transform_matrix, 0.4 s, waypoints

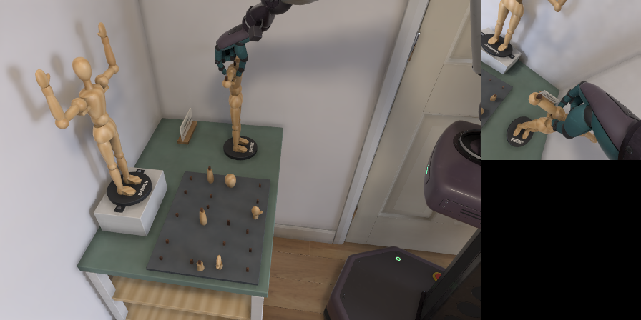R 696 81 324, 7 -13 -99, 95 31 2, 13, tips 15 28 124, 15 67 125, 6 46 63, -10 42 56, -22 42 51. Camera 218 763 745, 41 -62 -67, -84 -55 -1
matrix: -0.305 0.950 0.066 0.696 0.941 0.311 -0.135 0.081 -0.148 0.021 -0.989 0.324; gripper: 0.013; thumb: 0.015 0.028 0.124; index: 0.015 0.067 0.125; middle: 0.006 0.046 0.063; ring: -0.010 0.042 0.056; little: -0.022 0.042 0.051

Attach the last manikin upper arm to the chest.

matrix: -0.305 0.950 0.066 0.696 0.941 0.312 -0.134 0.082 -0.148 0.021 -0.989 0.315; gripper: 0.000; thumb: 0.016 0.037 0.122; index: 0.016 0.060 0.123; middle: 0.006 0.045 0.063; ring: -0.010 0.041 0.057; little: -0.021 0.041 0.051
